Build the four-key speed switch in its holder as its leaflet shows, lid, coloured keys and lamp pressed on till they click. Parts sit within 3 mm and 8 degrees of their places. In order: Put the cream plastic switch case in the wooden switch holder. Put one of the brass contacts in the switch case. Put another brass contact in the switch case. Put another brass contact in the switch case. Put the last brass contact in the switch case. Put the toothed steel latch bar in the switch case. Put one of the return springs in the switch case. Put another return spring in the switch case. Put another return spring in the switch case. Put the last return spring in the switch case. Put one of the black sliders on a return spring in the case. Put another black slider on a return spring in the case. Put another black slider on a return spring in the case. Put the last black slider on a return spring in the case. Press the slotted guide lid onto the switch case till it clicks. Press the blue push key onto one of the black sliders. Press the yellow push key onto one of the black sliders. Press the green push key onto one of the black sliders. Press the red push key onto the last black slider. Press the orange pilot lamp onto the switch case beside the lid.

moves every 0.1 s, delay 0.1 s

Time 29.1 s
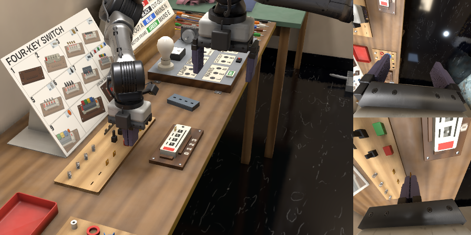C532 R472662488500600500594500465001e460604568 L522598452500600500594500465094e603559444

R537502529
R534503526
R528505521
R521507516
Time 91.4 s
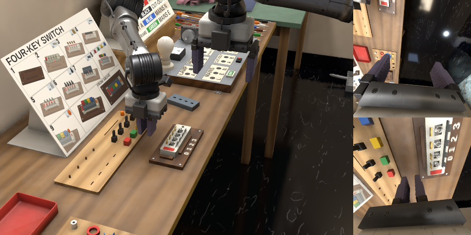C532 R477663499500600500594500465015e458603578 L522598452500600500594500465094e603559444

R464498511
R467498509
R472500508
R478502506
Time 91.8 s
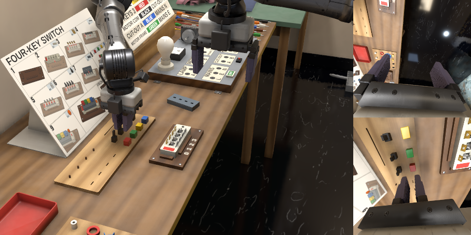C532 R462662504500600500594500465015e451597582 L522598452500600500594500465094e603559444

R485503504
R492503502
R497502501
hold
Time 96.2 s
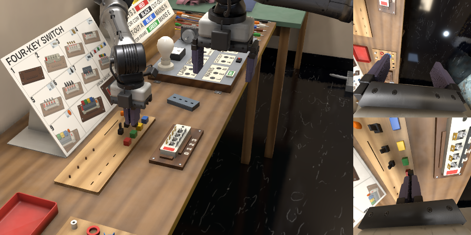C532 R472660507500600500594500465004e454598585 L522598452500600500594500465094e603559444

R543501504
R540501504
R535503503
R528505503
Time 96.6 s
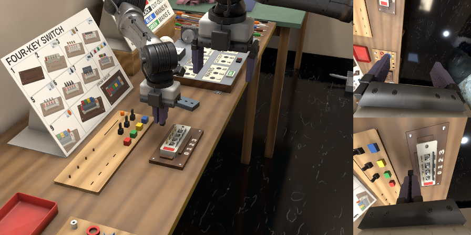C532 R490661509500600500594500465004e462604585 L522598452500600500594500465094e603559444

R520506502
R513506501
R506505500
R502503500
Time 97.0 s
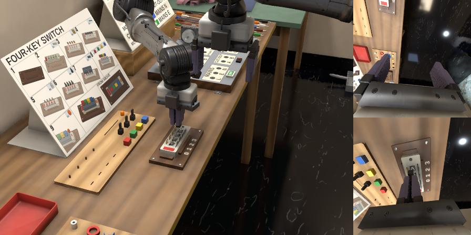C532 R500663510500600500594500465004e467608584 L522598452500600500594500465094e603559444

hold
hold
hold
R500501500
R500502500
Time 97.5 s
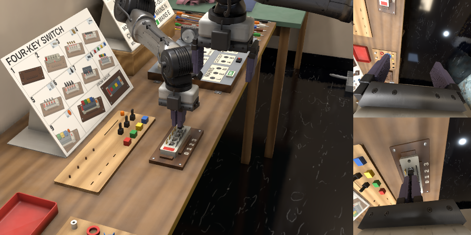C532 R500664510500600500594500465004e468608584 L522598452500600500594500465094e603559444

R500504500
R500505500
R500505500
R500500500
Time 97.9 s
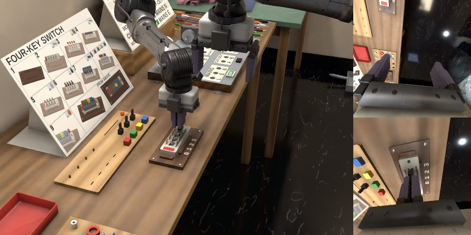C532 R500665509501600500594499465004e468608584 L522598452500600500594500465094e603559444

hold
R500500501
hold
hold
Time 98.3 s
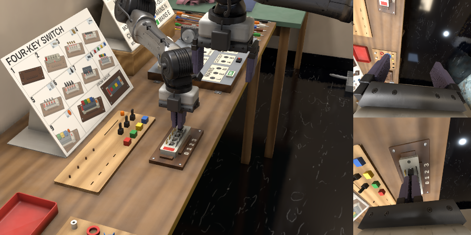C532 R500665510500600500594500465004e468608584 L522598452500600500594500465094e603559444

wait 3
R499499500
R499500500
R500503500
R500506500
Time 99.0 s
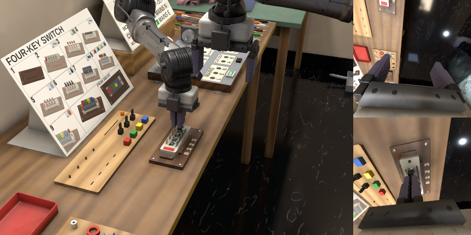C532 R500665510500600500594500465004e468608584 L522598452500600500594500465094e603559444

R500500500
hold
hold
hold
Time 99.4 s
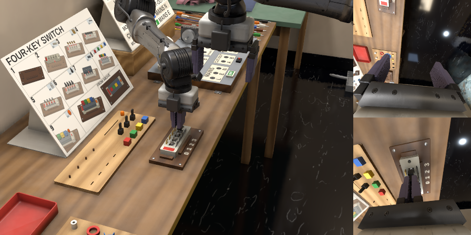C532 R500665510500600500594500465004e468608584 L522598452500600500594500465094e603559444

hold
hold
hold
R500500501
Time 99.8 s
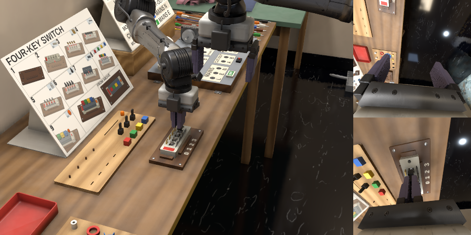C532 R500665510500600500594500465004e468608584 L522598452500600500594500465094e603559444

R500499501
hold
R501501500
R501503500
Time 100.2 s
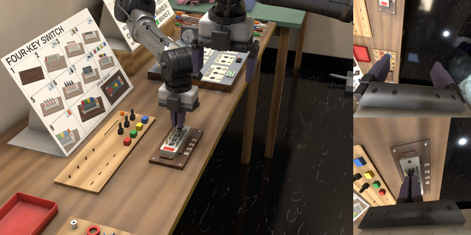C532 R500665510500600500594500465004e468608584 L522598452500600500594500465094e603559444

R501504500
R500506501
R500500501
hold
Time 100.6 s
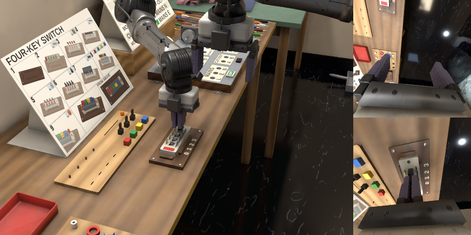C532 R500665510500600500594500465004e468608584 L522598452500600500594500465094e603559444

hold
hold
hold
hold
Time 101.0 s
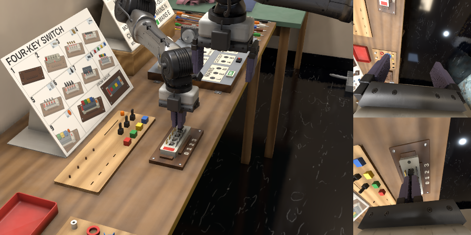C532 R500665510500600500594500465004e468608584 L522598452500600500594500465094e603559444

R500500500
R500499500
R499499500
R499500499
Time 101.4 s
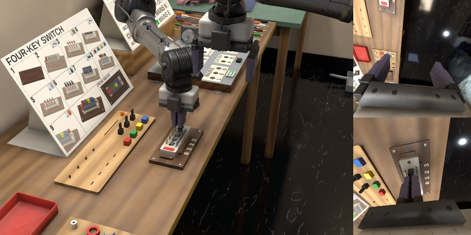C532 R500665510500600500594500465004e468608584 L522598452500600500594500465094e603559444

R499502499
R500504500
R500505500
R500500500
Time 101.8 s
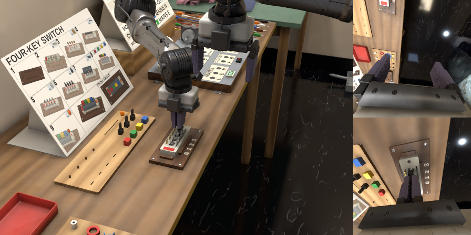C532 R500665510501600500594499465004e468608584 L522598452500600500594500465094e603559444

hold
hold
hold
hold
hold
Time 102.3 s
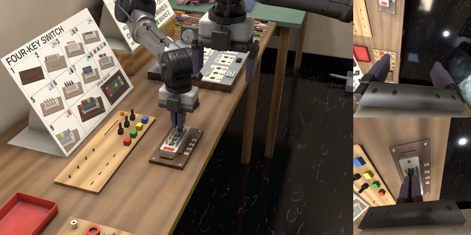C532 R500665510500600500594500465004e468608584 L522598452500600500594500465094e603559444

hold
R500499501
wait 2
R500503500
R500505500
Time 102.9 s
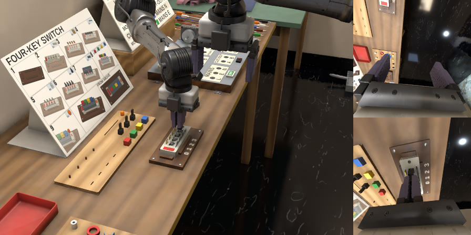C532 R500665510500600500594500465004e468608584 L522598452500600500594500465094e603559444

R500500500
hold
hold
hold
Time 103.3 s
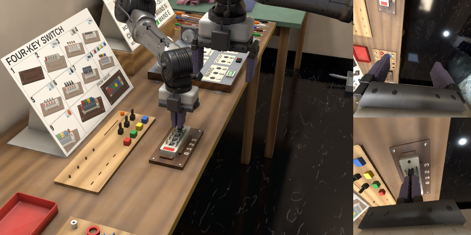C532 R500665510500600500594500465004e468608584 L522598452500600500594500465094e603559444

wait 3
R500499500
R499499500
R499500500
R500503500
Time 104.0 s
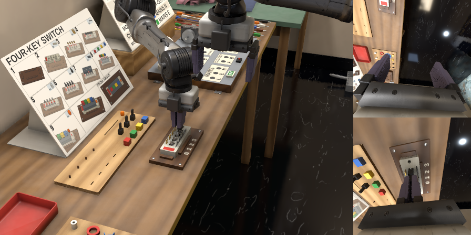C532 R500665510500600500594500465004e468608584 L522598452500600500594500465094e603559444

R500505500
R500507500
R500500500
hold
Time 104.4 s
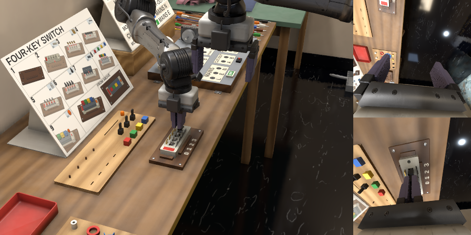C532 R500665510501600501594499465004e468608584 L522598452500600500594500465094e603559444

hold
hold
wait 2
R500499501
hold
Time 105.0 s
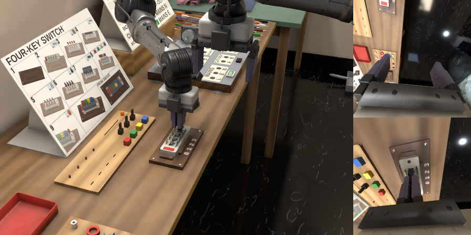C532 R500665510500600500594500465004e468608584 L522598452500600500594500465094e603559444

R499500500
R500503500
R500505500
R500500500
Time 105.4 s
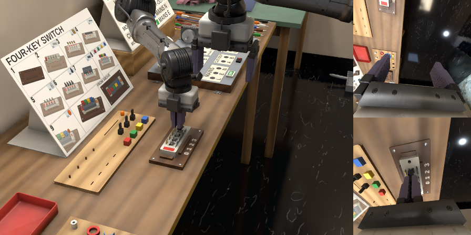C532 R500665510501600500594500465004e468608584 L522598452500600500594500465094e603559444

hold
hold
hold
hold
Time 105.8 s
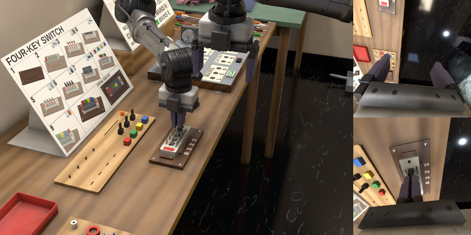C532 R500665510500600500594500465004e468608584 L522598452500600500594500465094e603559444

hold
R500500500
R500497500
R500494500
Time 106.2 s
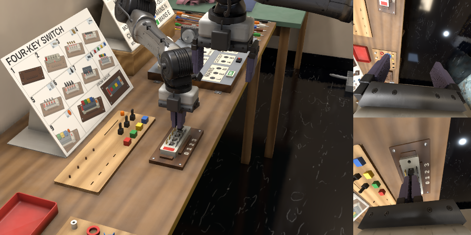C532 R500665510500600500594500465004e468608584 L522598452500600500594500465094e603559444

R499491500
R499490500
R500493500
R500496500
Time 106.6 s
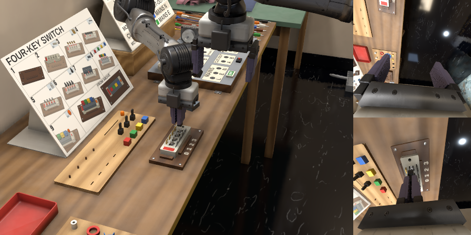C532 R500661510500600500594500465004e467608584 L522598452500600500594500465094e603559444

hold
hold
hold
R500503500
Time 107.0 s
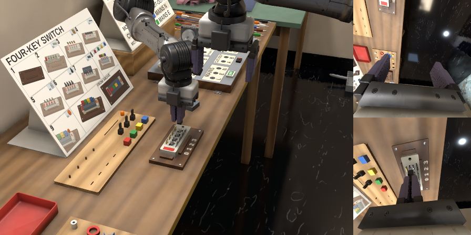C532 R500660510500600500594500465004e467608584 L522598452500600500594500465094e603559444

R501505500
R501506500
R500507499
R500506500
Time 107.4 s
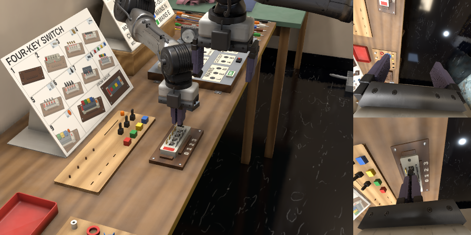C532 R500663510500600500594500465004e468608584 L522598452500600500594500465094e603559444

R500503500
R500502500
R500502500
R500502500
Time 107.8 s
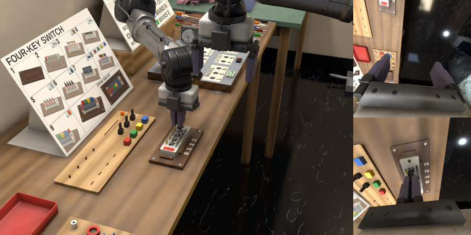C532 R500664510500600500594500465004e468608584 L522598452500600500594500465094e603559444

R500502500
hold
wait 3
R501500500
hold
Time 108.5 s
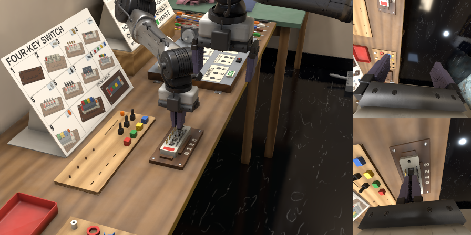C532 R500665510500600500594500465004e468608584 L522598452500600500594500465094e603559444

hold
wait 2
R500501500
R500502500
R500503500
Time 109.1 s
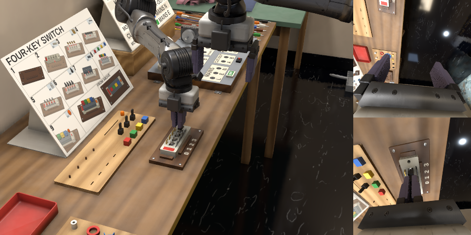C532 R500665510500600500594500465004e468609584 L522598452500600500594500465094e603559444

R500504500
R499504500
R499504500
R500505500
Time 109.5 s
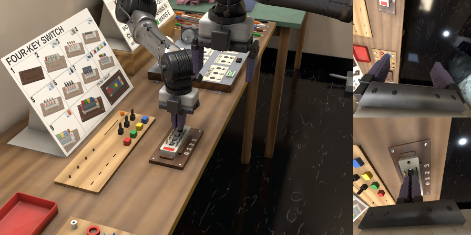C532 R500666510500600500594500465004e469609584 L522598452500600500594500465094e603559444

R500505500
hold
R500500500
hold
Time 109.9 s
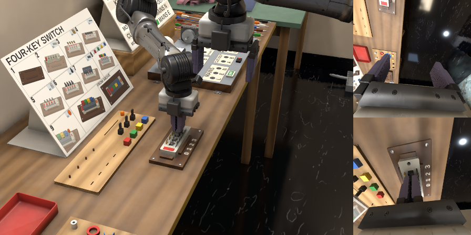C532 R500668510500600500594500465004e469609584 L522598452500600500594500465094e603559444

hold
hold
hold
hold
R500500500500500500510
R500500500500500500507
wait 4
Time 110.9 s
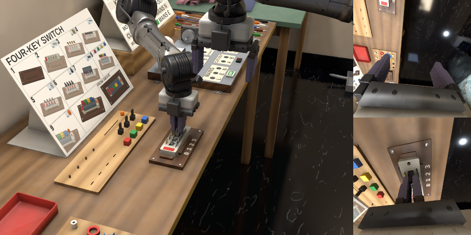C532 R500668510500600500594500465011e469609584 L522598452500600500594500465094e603559444

hold
R500497500
R500493500
R496488501
R491484501500500500503
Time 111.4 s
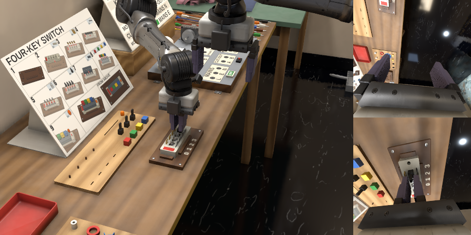C532 R500666510500600500594500465011e468608584 L522598452500600500594500465094e603559444

R480485503
R469491504
R461497505
R457499505
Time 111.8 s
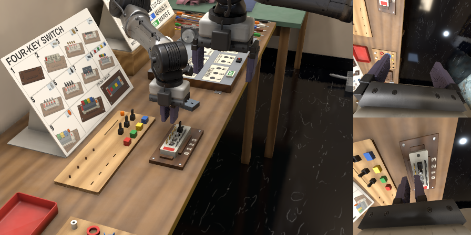C532 R490661511500600500594500465014e460603588 L522598452500600500594500465094e603559444

R456500505
R456500506
R459501506
R463502504
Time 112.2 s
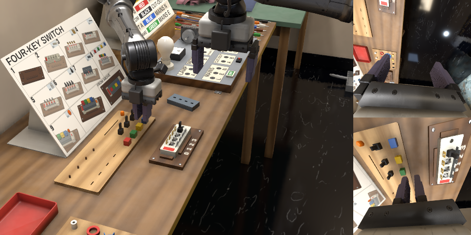C532 R474661513500600500594500465014e454597591 L522598452500600500594500465094e603559444

R470504503
R476506503
R484506502
R492505501
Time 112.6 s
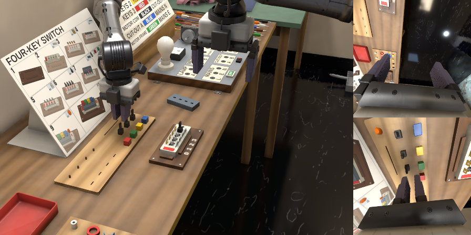C532 R459663515500600500594500465014e449592592 L522598452500600500594500465094e603559444

R498503500
hold
hold
R500501500
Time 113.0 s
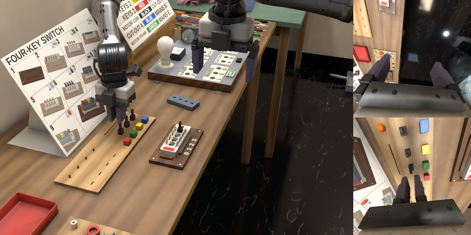C532 R458664515500600500594500465014e449592592 L522598452500600500594500465094e603559444

R500503500
R500505500
R500508500
R500511500
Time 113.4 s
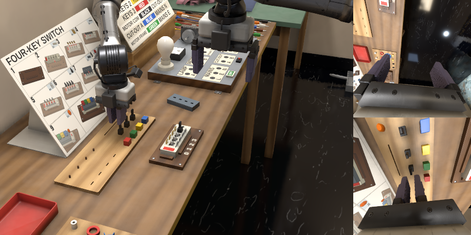C532 R458666515500600500594500465014e450593592 L522598452500600500594500465094e603559444

R500512500
R500511500
R500509500
R500508500
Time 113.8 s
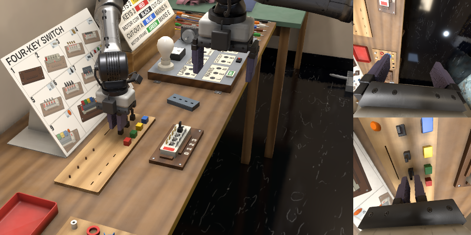C532 R458671515500600500594500465014e451595591 L522598452500600500594500465094e603559444

R500506500
R500503500
R500501500
hold
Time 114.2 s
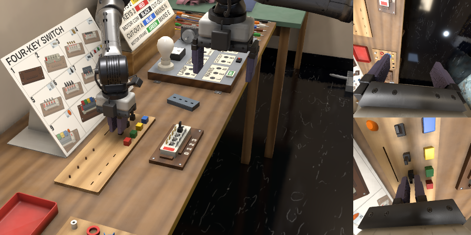C532 R458672515500600500594500465014e452595591 L522598452500600500594500465094e603559444

R500500500500500500486
hold
R500500500
hold
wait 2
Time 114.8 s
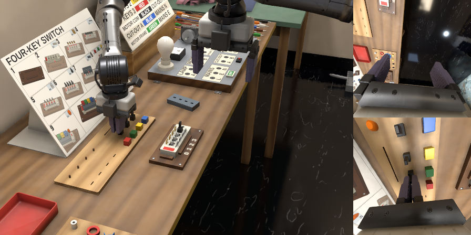C532 R458672515500600500594500465005e452595591 L522598452500600500594500465094e603559444

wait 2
R500497500
R500493500
R500486500
R500481500
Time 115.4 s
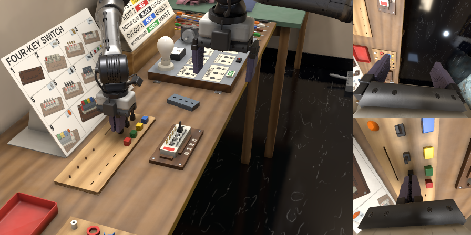C532 R458670515500600500594500465004e451594591 L522598452500600500594500465094e603559444

R500477500
R502475500
R508477498
R515482496
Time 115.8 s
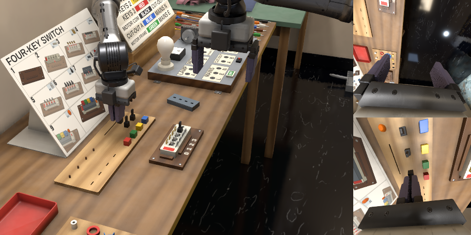C532 R459661515500600500594500465004e448591593 L522598452500600500594500465094e603559444

R526488493
R535493491
R541497489
R545500488
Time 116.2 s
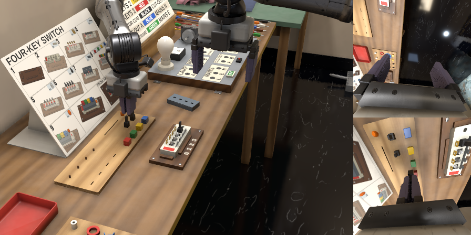C532 R469655512500600500594500465004e450594591 L522598452500600500594500465094e603559444

R546501488
R544502488
R537504490
R530507492
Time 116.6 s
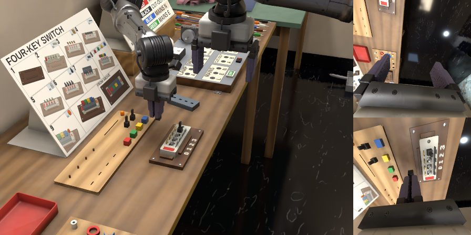C532 R488656507500600500594500465004e460603584 L522598452500600500594500465094e603559444

R521510495
R513513497
R506513499
R503512500
